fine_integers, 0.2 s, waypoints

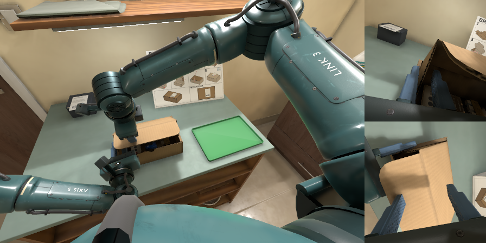R 468 29 207, 42 1 -91, 91 0 42, 68. L 495 91 114, 99 6 -9, 7 -99 10, 21. Base. Head -18 45. Camera 107 -25 563, 67 -22 -71, -31 -95 0
46798,2852,20708,19894,19915,4487,6816,49465,9111,11423,22872,1911,21044,2082,0,0,0,-3155,7850

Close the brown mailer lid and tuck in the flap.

46831,2839,20689,19902,19899,4527,6810,48295,9209,11515,22947,1579,21059,2551,1,-5,-1,-3129,7850
